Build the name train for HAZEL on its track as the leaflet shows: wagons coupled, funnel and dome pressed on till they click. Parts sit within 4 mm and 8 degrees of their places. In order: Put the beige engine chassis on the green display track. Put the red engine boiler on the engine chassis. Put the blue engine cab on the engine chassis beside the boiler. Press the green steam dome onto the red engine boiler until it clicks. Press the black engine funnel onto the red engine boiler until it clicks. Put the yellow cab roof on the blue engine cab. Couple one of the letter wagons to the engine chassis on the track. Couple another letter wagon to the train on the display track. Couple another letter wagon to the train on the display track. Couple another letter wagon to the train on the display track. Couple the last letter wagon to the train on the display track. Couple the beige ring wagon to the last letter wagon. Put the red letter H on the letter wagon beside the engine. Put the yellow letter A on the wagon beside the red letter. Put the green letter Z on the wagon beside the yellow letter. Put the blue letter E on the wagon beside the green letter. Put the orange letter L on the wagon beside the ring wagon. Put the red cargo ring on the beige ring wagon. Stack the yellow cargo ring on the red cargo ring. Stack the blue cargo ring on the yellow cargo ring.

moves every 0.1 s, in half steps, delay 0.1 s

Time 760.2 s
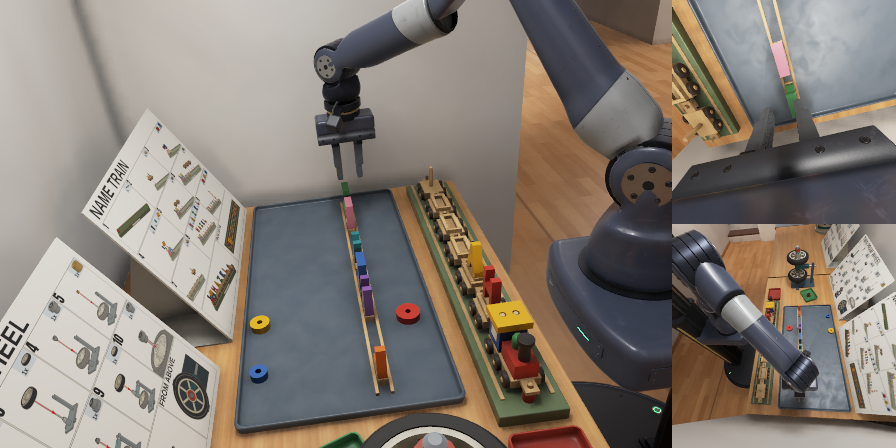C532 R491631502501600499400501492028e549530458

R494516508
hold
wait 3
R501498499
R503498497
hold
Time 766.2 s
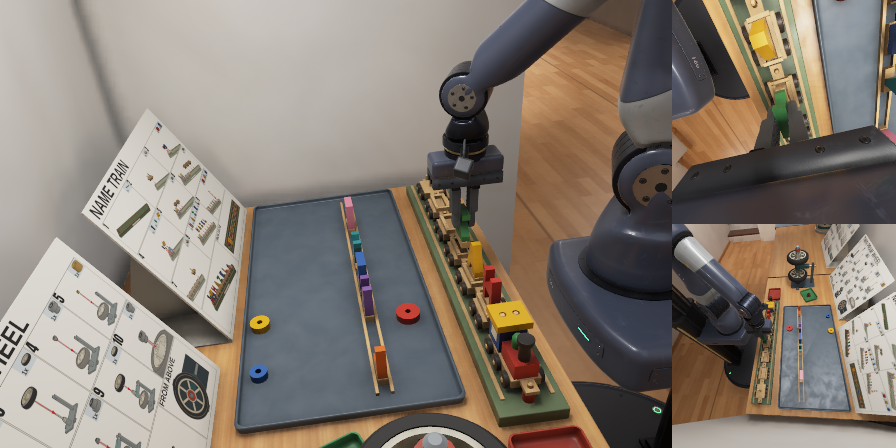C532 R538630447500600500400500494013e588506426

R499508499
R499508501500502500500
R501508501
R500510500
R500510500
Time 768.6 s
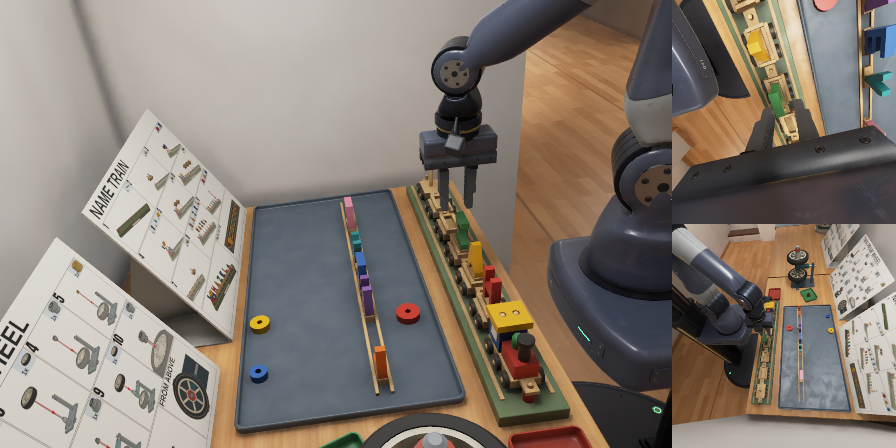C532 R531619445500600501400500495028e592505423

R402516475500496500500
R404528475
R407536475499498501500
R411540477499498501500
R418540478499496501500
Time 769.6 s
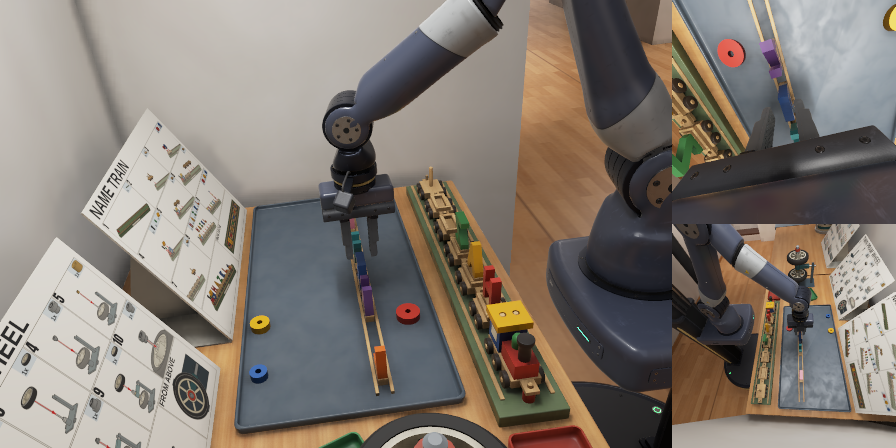C532 R494632435500600500400500491028e556516427

R501500501
hold
R501504501
R503516503
R503530503500502500500
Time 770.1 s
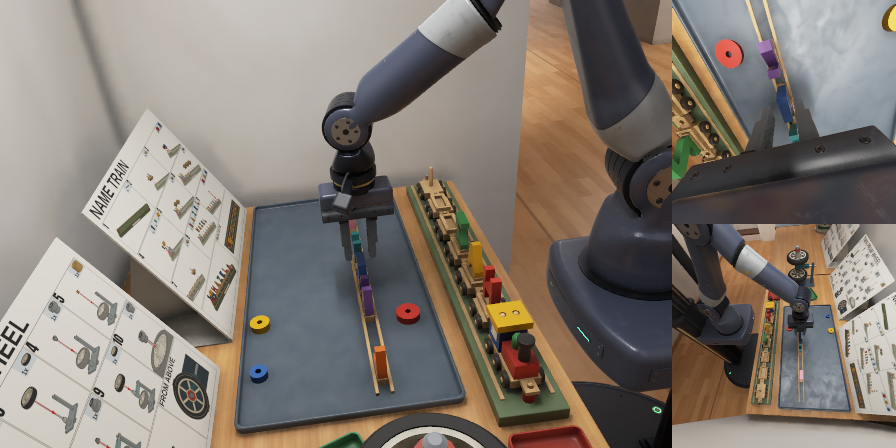C532 R494634435500600500400500491028e555517427

R500540503
R501542501
R501534501
R500520500
hold
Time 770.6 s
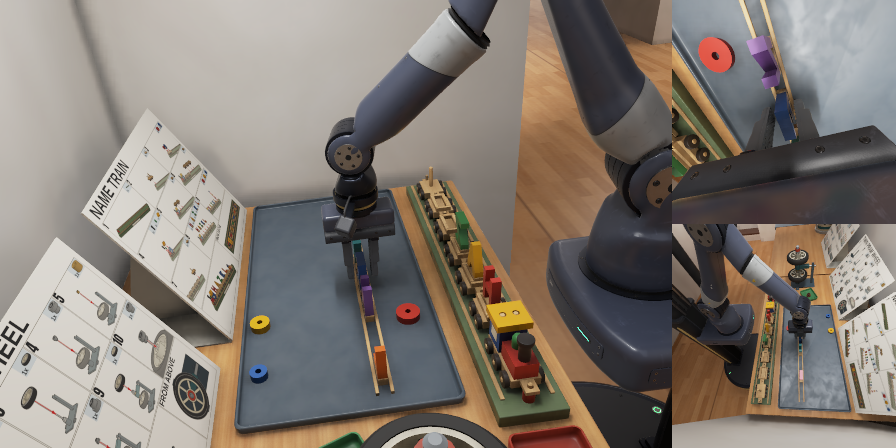C532 R494643436500600500400500492028e549520428

hold
R501500501500500500478
hold
hold
hold
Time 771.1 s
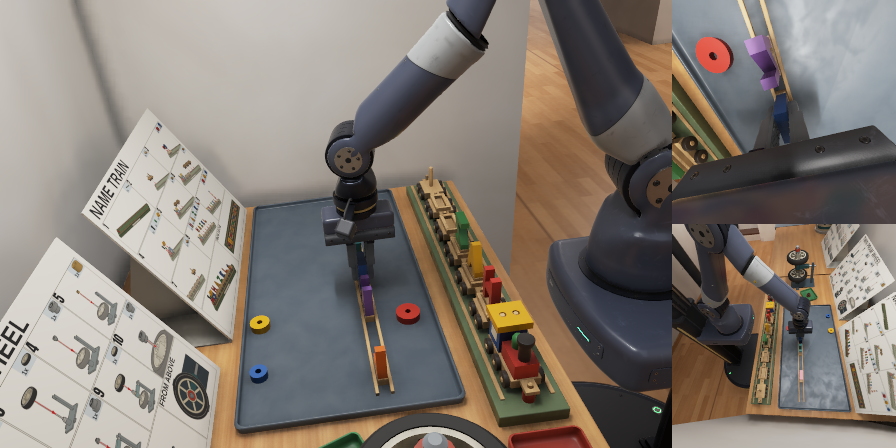C532 R494644436500600500400500492013e549521428

R501498499
R501482499
R503462500
R506434503
R511414509
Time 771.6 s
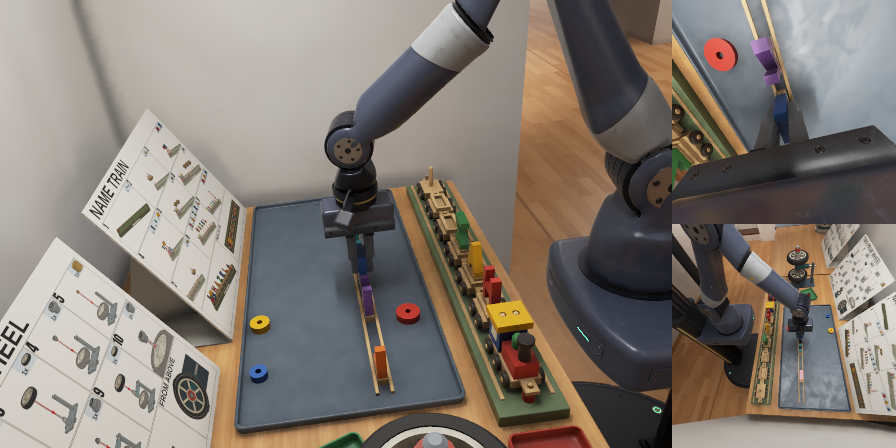C532 R495636436500600500400500492013e554517427

R529412522
R552426536
R571448548
R581468555
R584486558
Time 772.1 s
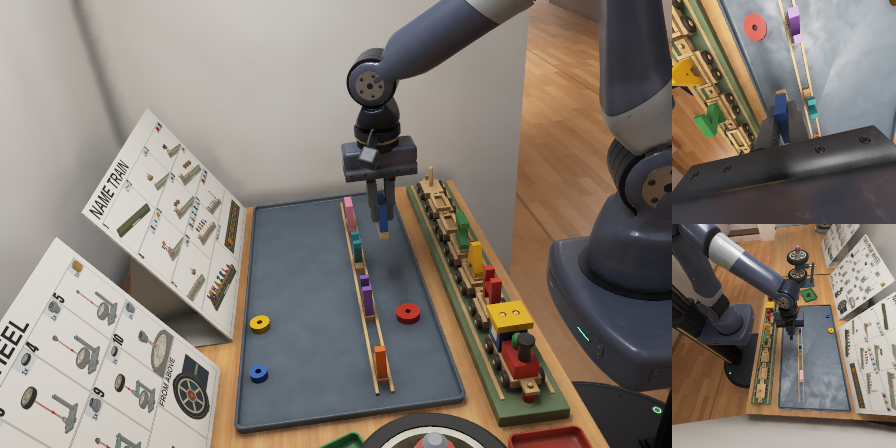C532 R511619447499600500400499492013e574509428

R586500561
R585514560
R584522558
R575534553
R565542548
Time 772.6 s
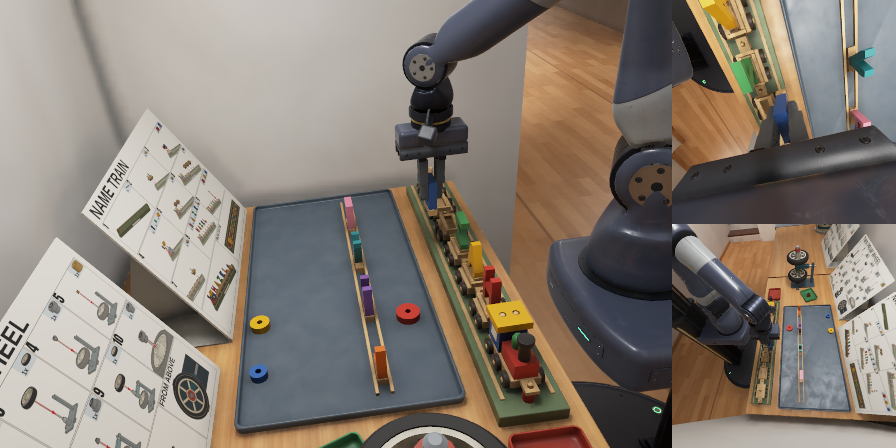C532 R532624462499600499400499492013e585507430

R545542532
R524538516
R508524506
hold
hold
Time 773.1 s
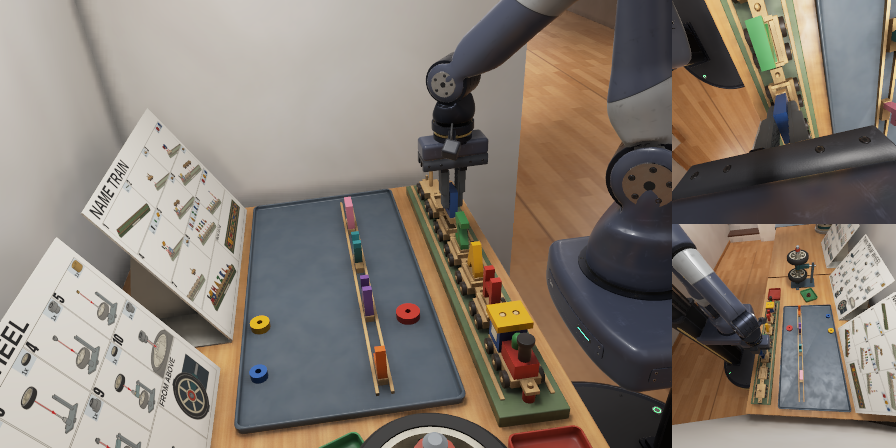C532 R537631465500600500400500492013e582508433

R500500500
R500502500500502500500
R500506500500504500500
R500508500
R500510500
R500510500
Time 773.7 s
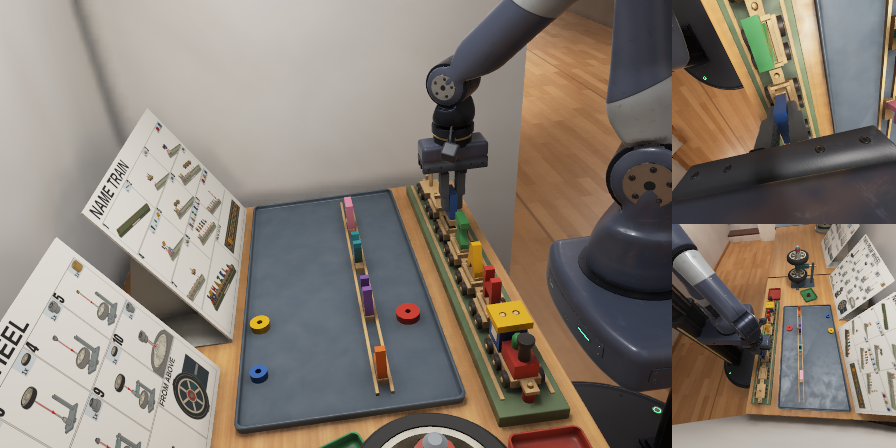C532 R537633465500600500400500494013e581508434

R500508500
R500508500
R500508500
R500506500
hold
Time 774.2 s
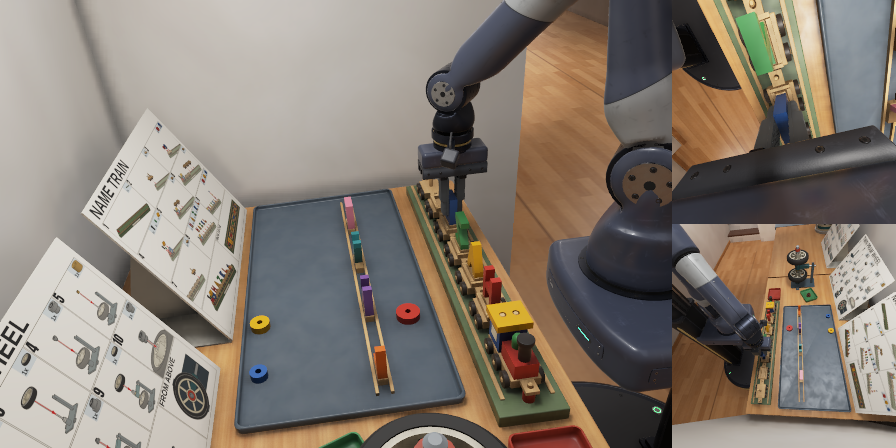C532 R537634465500600500400500494013e579509435

hold
R500500500500500500510
hold
hold
hold
R500492500
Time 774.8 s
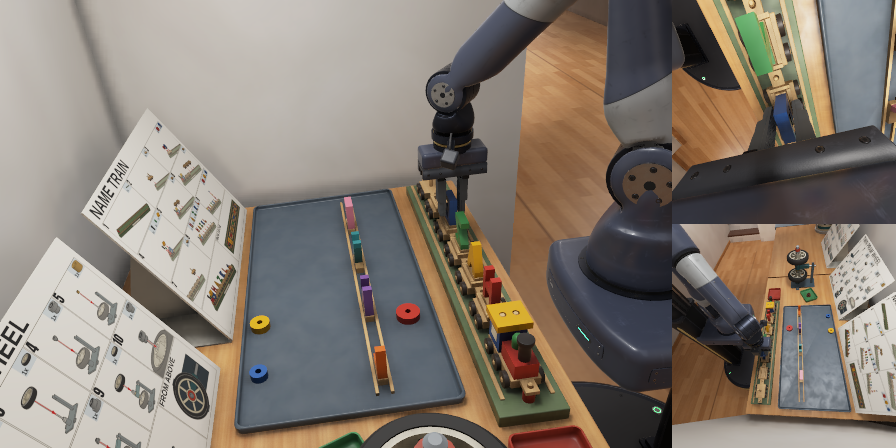C532 R537635465500600500400500494023e579509435

R500474500
R501450499
R500424497
R493422481500500500505
R474450447
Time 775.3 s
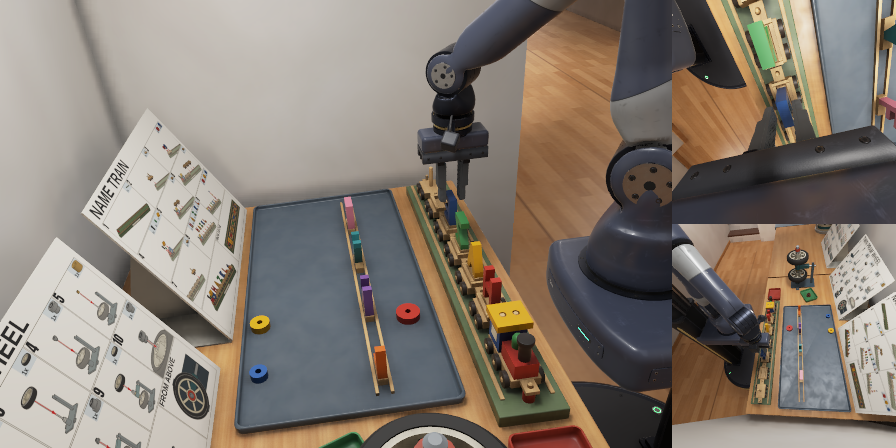C532 R537622465500600500400500494024e589506428

R462484417
R455500407
R457506406
R457510406
R455514407
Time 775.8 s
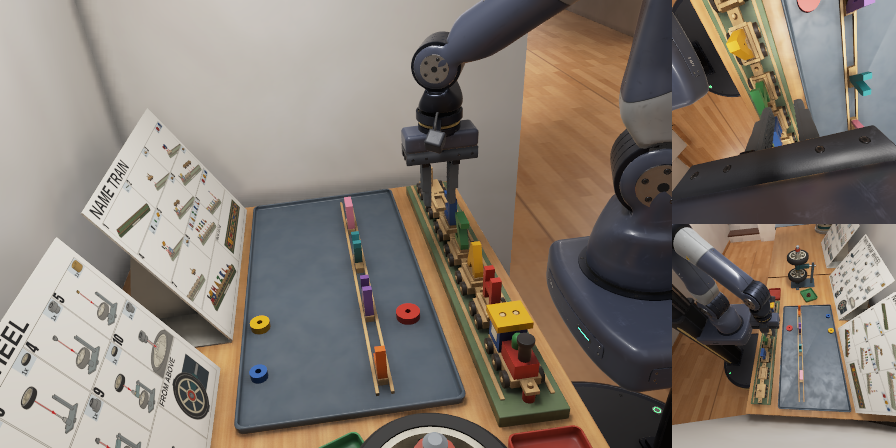C532 R525619440500600501400500494028e588506424

R455514407
R457516406
R457518406
R457520406
R457518409
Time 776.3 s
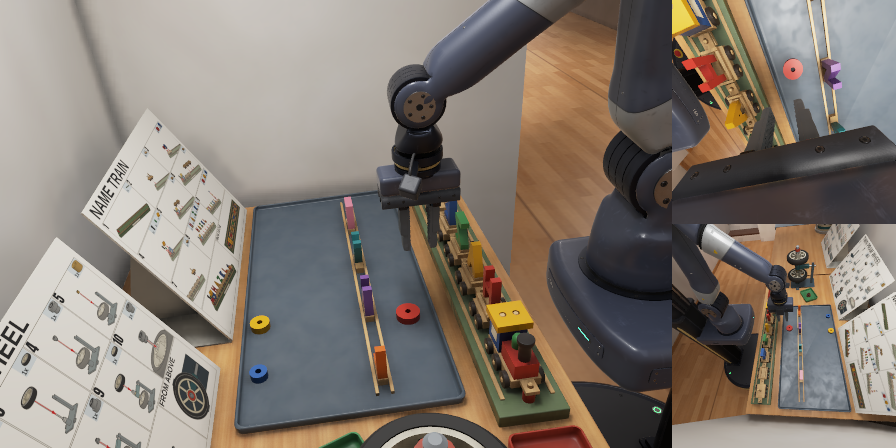C532 R513623415500600501400501494028e576508419

R455520407
R457522406
R459524411
R461526416
R468524429
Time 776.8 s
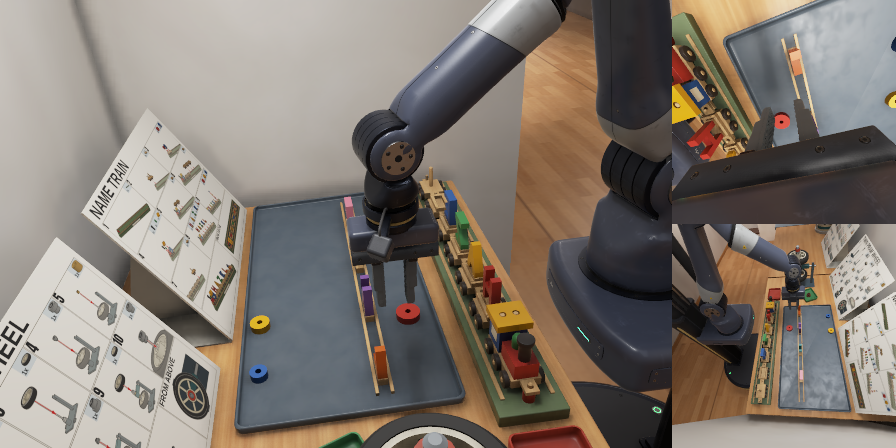C532 R503628393500600501400501494028e562514409

R477522450
R488516473
R496508490
hold
hold
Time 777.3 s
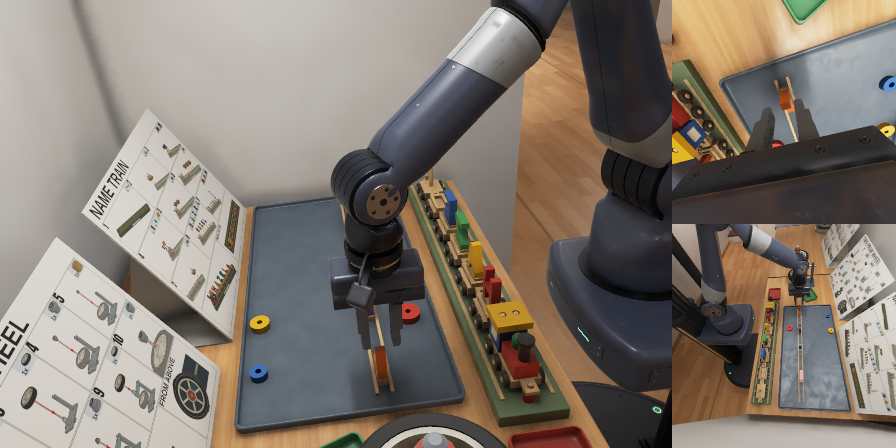C532 R498632384500600501400500494028e557517405

hold
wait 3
R500510506499496501500
R498524507499494501500
R498536504
R500540500
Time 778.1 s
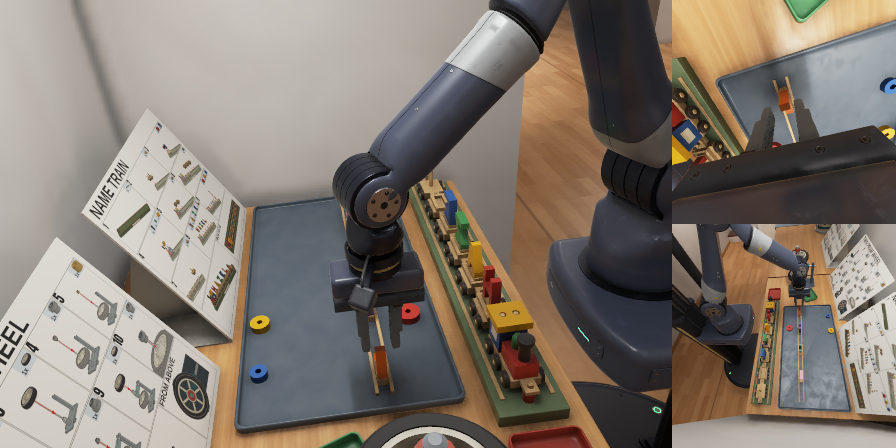C532 R498636385500600500400500491028e555518405

R501532501
R501522501
R501510501500500500500
hold
R501500501
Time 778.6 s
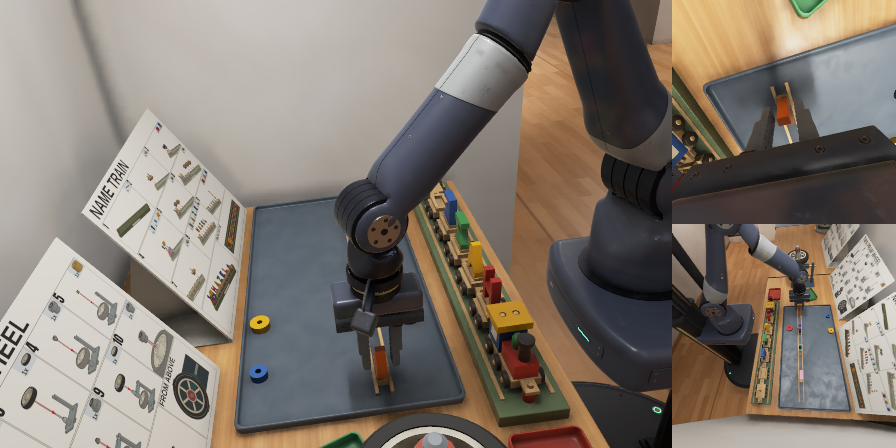C532 R498643384500600500400500491028e551521403

R501500501500500500478
hold
hold
hold
R501494501
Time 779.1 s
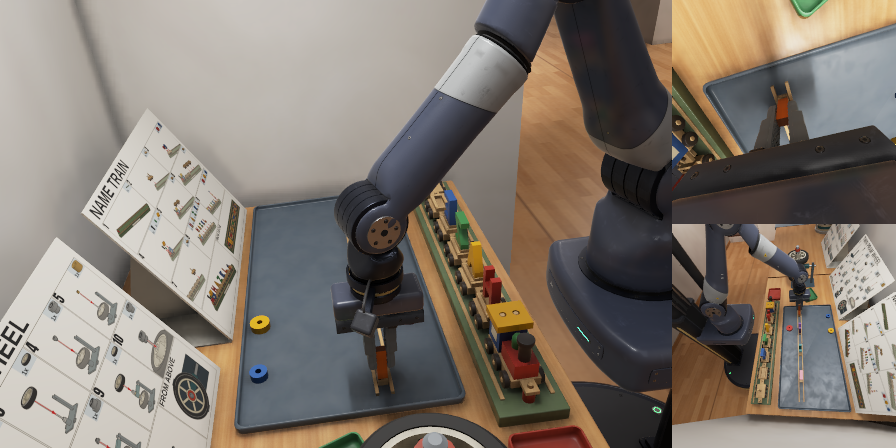C532 R498643384500600500400500491013e551521403

R501476501
R501452501
R504424507
R508406517
R515404539
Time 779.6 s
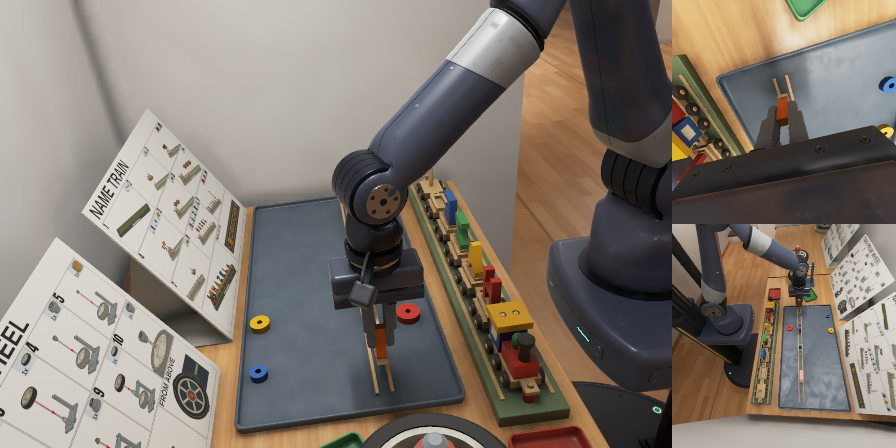C532 R499628386500600500400500491013e561515407

R521412560
R529428577
R534442587
R538456594
R539464598501502499500
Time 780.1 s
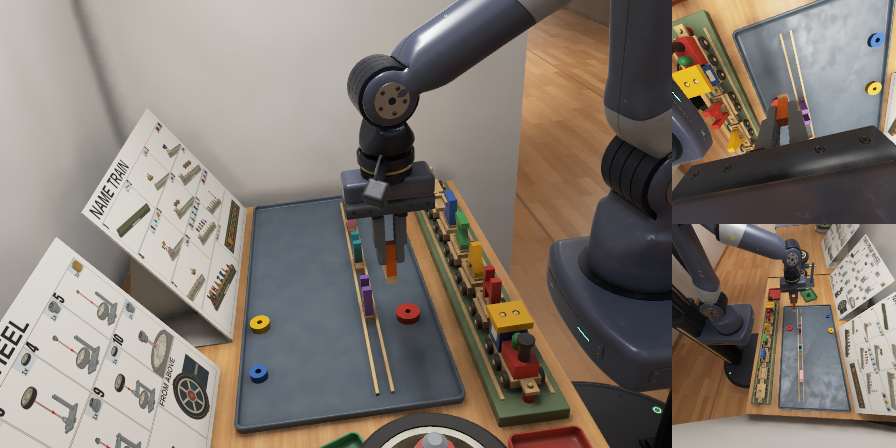C532 R507609408500600500400500491013e579507418

R537472603
R539480604
R539488604
R540492606
R539500604
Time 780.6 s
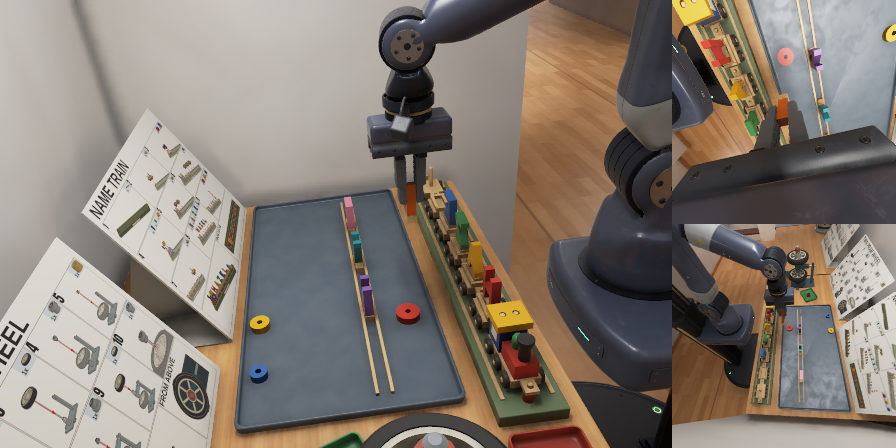C532 R518604436500600499400500492013e591505422

R540504606
R540512606
R537518603
R537526603504502499500
R537534600
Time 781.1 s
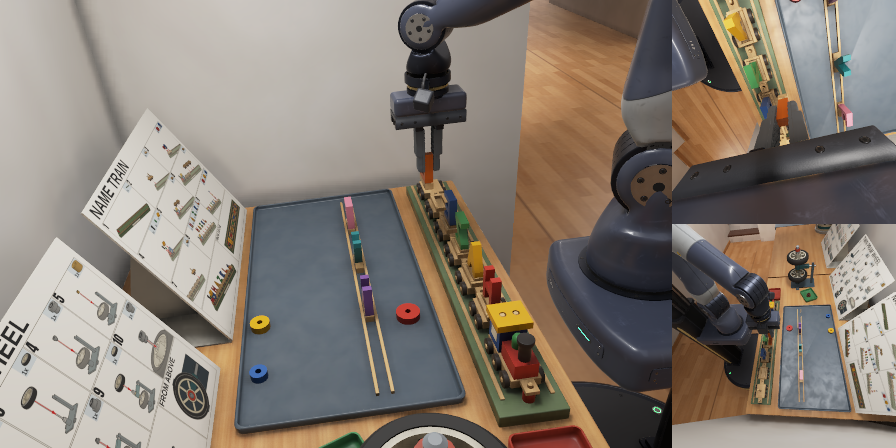C532 R527608461500600500400500493013e591506426

R536546596
R532558588
R527570571
R520574553
R512564533
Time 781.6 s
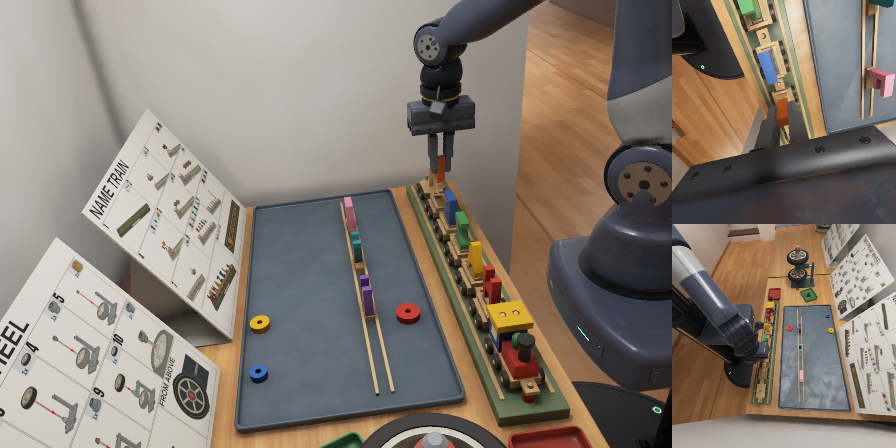C532 R535623481500600500400500493013e581508438

R505548514
R501524504
hold
R500500500
hold
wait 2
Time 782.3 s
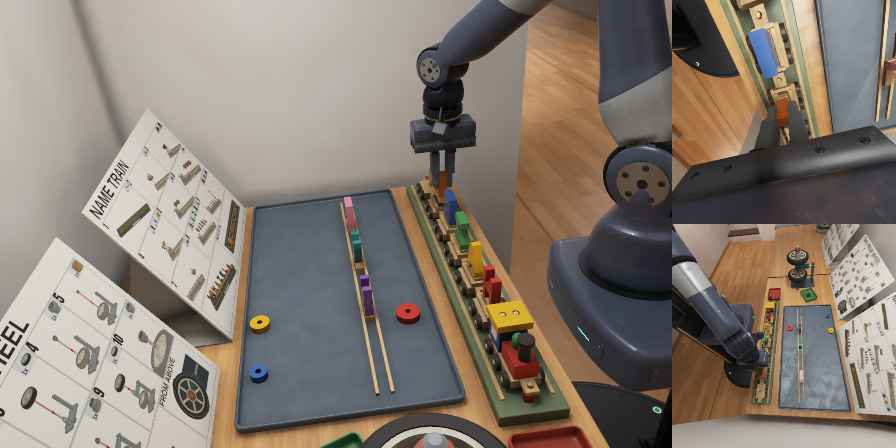C532 R536630483500600501400500493013e578510442

R501500499
R500500497
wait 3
R500500500
R499504501500502500500
R499506501
R500508500
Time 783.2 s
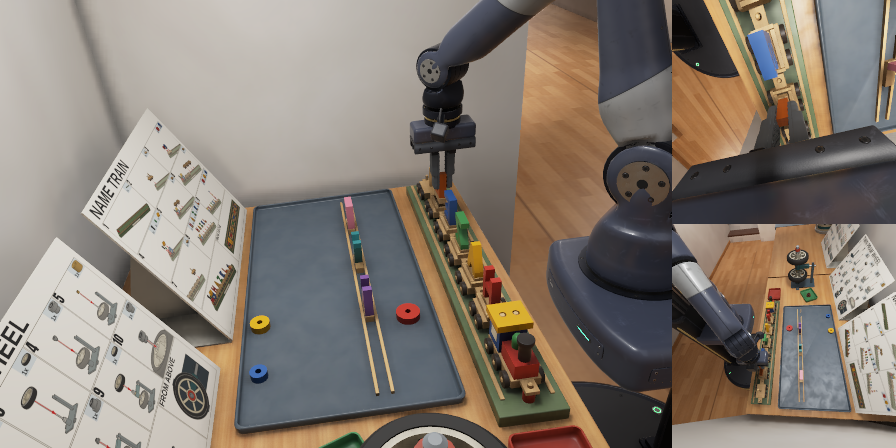C532 R536631483500600501400500494013e577510442

R501508499
R500510500
R500508500
R501508501
R501506501
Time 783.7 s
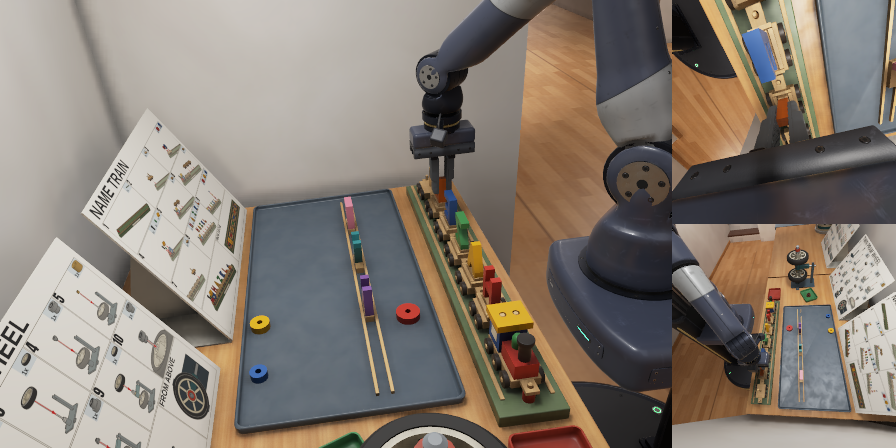C532 R536633483500600501400500494013e576511444

R500504500
hold
hold
R500500500
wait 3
R500500500500500500510
hold
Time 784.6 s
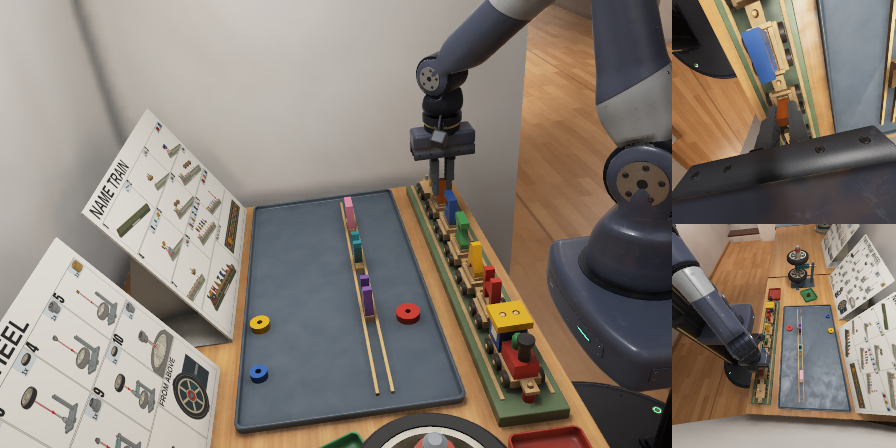C532 R536633483500600501400500494013e576511444

hold
hold
R501492499
R501474499
R501452499
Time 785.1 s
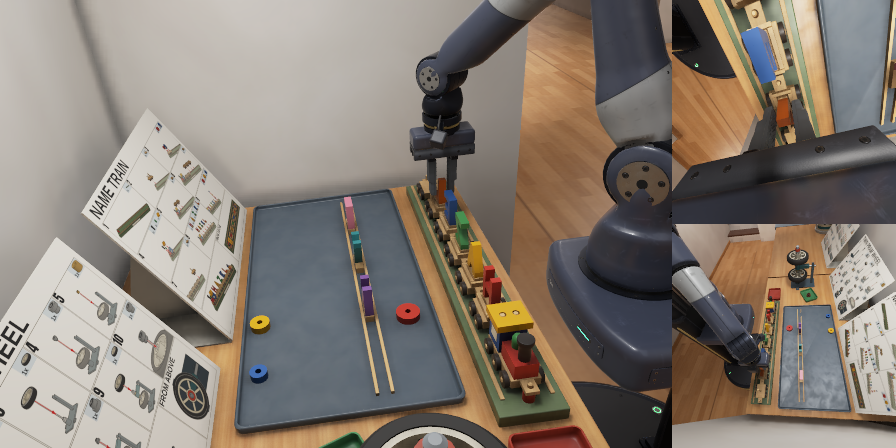C532 R536632483500600500400500494023e577510442

R499426499
R495420483500500500529
R481442449
R472476419499498499500
R468502406
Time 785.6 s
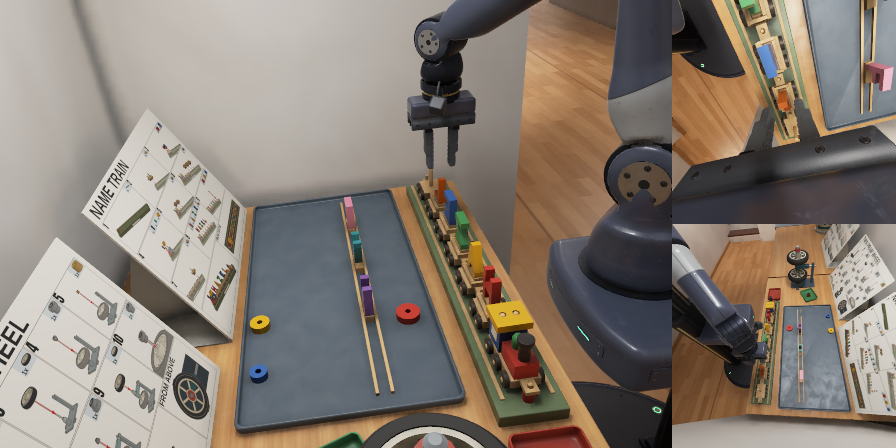C532 R532616473500600501400501493043e586507431

R465518406499498501500
R467528405499496501500
R467532405
R467536407
R468540409499498501500
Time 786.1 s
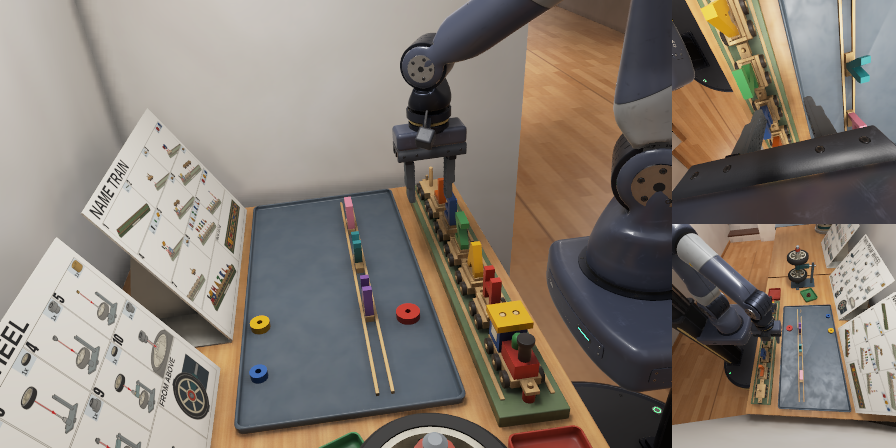C532 R523623448501600501400501492052e582507427

R468542409
R469544413499498501500
R468550414497496500500
R469554419
R473558426
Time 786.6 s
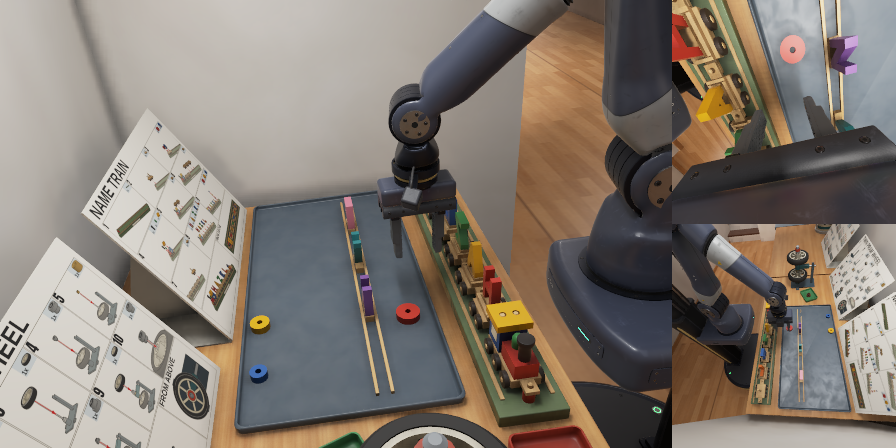C532 R515634427501600501401501489052e567511422

R481554443499498501500
R489544466
R493530484
R497516494
hold
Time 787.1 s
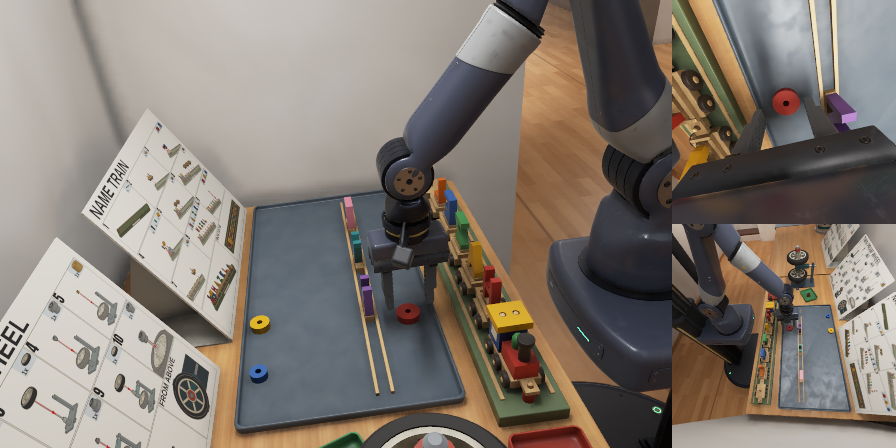C532 R511645416500600501401501488052e557515418

hold
R501498501
hold
hold
R501498501
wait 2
R500512503500502500500
R497522503
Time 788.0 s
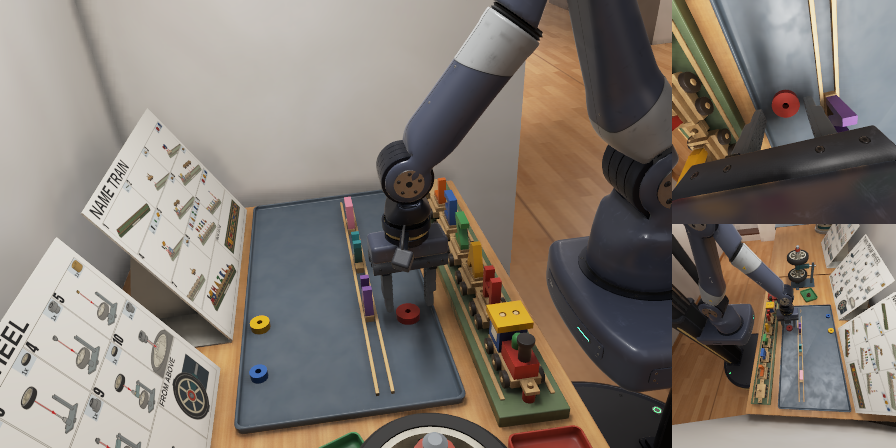C532 R511645416500600500401500488052e556516419

R499524501
R500520500
R501512501
R501504501
hold
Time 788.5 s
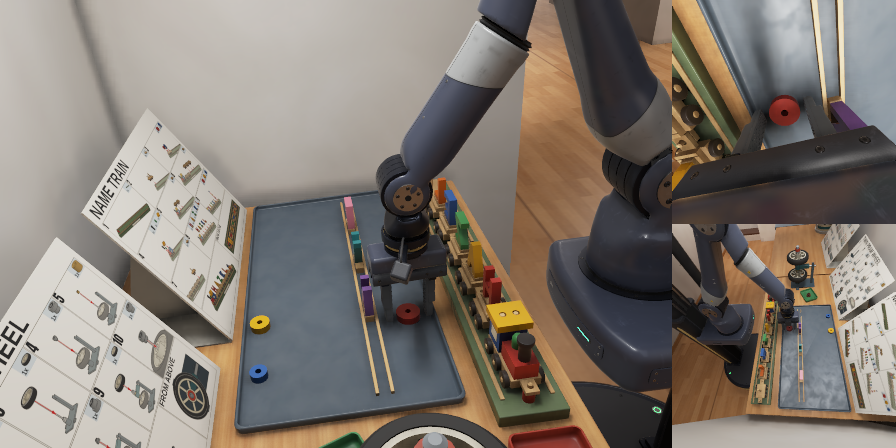C532 R511651417500600500401500489052e553518418

R501498501500500500475
hold
hold
hold
hold
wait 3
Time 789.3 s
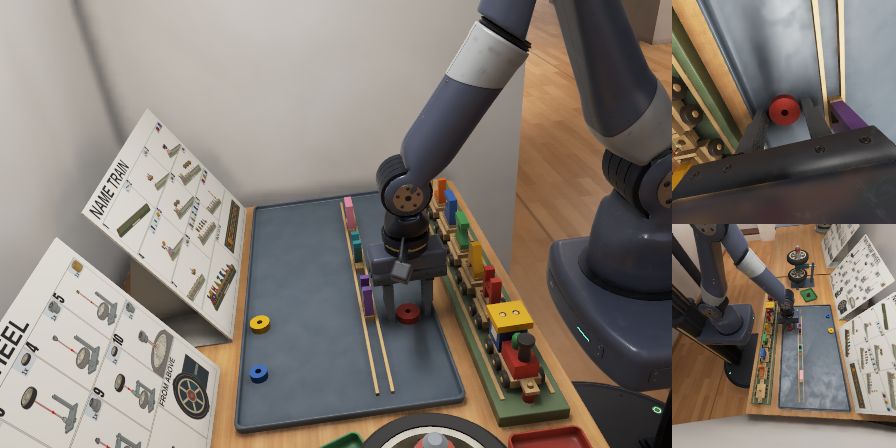C532 R511650417500600500401500489038e553518418

hold
hold
R500496500
R501480501
R503460509
R511446534
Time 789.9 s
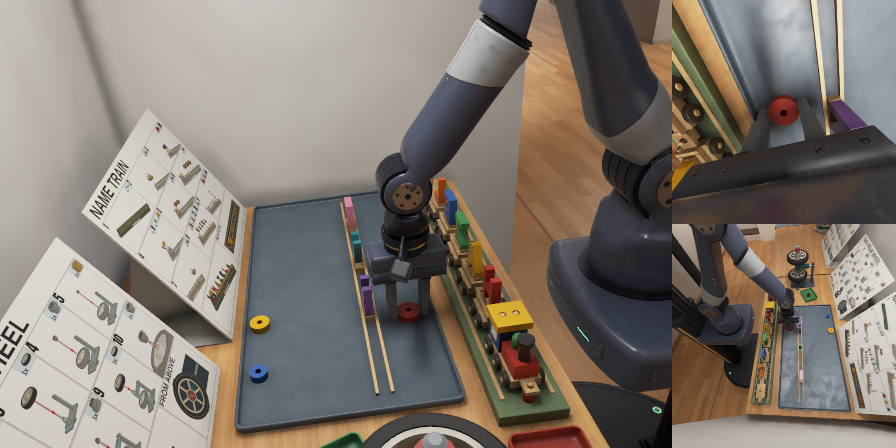C532 R511648417500600500401500489037e556516419

R517438561
R522442578500502500500
R524450588
R524458591
R523462594
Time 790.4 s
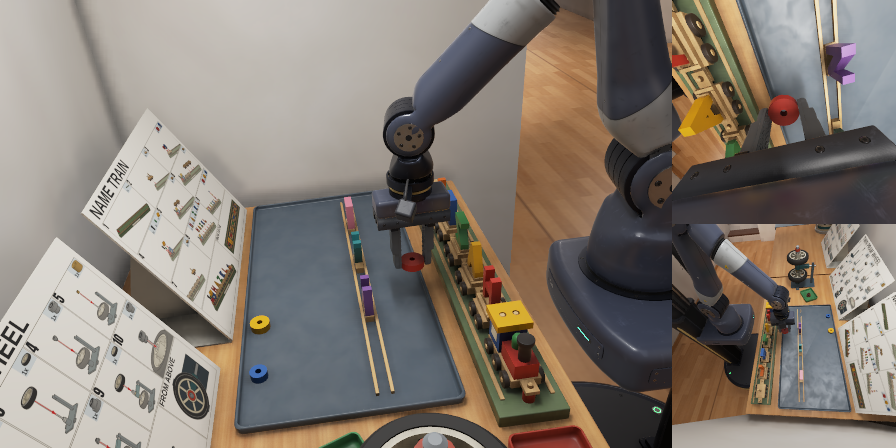C532 R517632437500600499401500490037e571510427

R523464597
R526468597501502499500
R526470597
R525474598
R525478601
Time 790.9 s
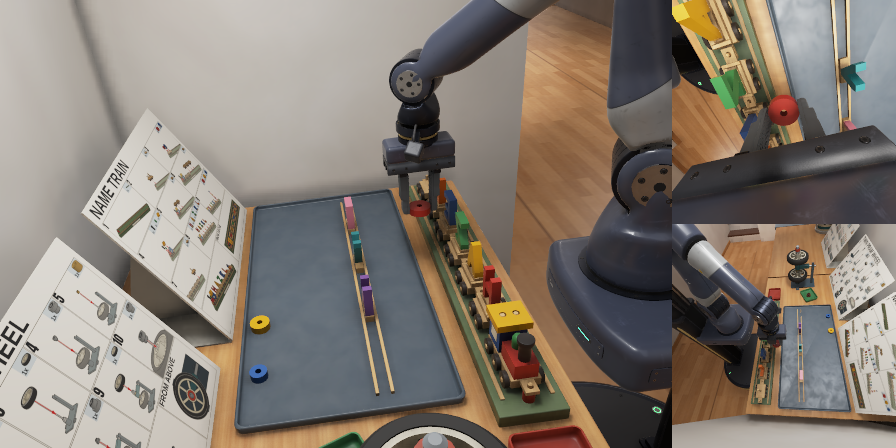C532 R523623463500600499400500491037e578508433

R526480602
R526484600503502500500
R525490601
R525498601
R525506598
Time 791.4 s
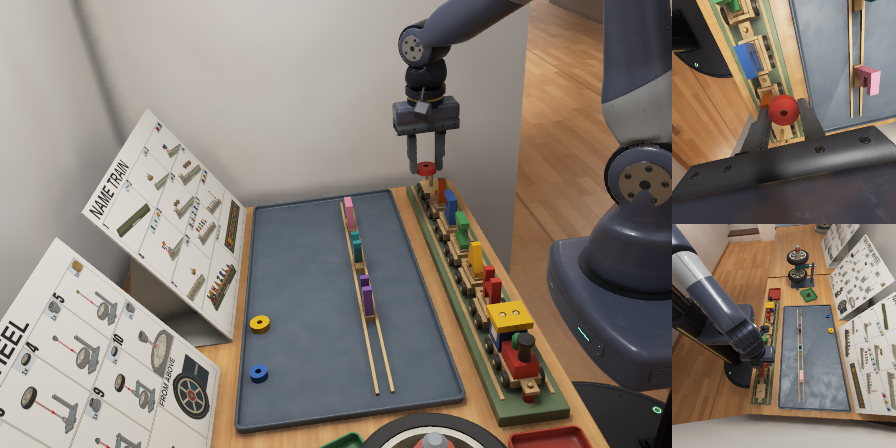C532 R529620487499600500400499492037e578510442

R522520590501502499500
R520534575
R513538548
R505532523
R501518504
